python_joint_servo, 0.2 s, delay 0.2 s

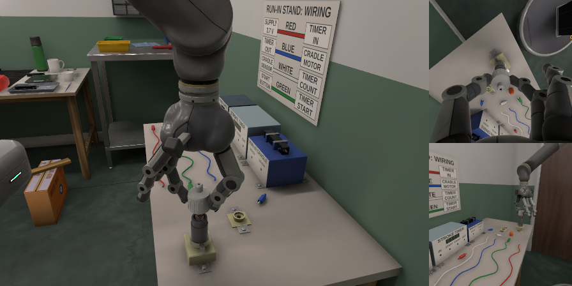R joints 20 17 28 115 -26 59 -161, 522 34 917, -1 0 -100, -93 36 1, 32, tips 0 -29 175, 30 94 177, 0 27 178, -30 105 172. Torso joints 672. Camera 541 -381 1221, 1 90 -44, 100 -1 2
arm.servo_j([0.357, 0.301, 0.489, 2.011, -0.453, 1.025, -2.813])
arm.gripper.move(0.032)
arm.move_thumb(0.000, -0.029, 0.175)
arm.move_index(0.030, 0.094, 0.177)
arm.move_middle(0.000, 0.027, 0.178)
arm.move_ring(-0.030, 0.105, 0.172)
torso.move(0.672)

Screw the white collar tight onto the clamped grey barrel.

arm.servo_j([0.352, 0.316, 0.485, 2.020, -0.457, 0.999, -2.796])
arm.gripper.move(0.017)
arm.move_thumb(0.000, -0.010, 0.170)
arm.move_middle(0.000, -0.001, 0.166)
arm.move_ring(-0.030, 0.108, 0.170)
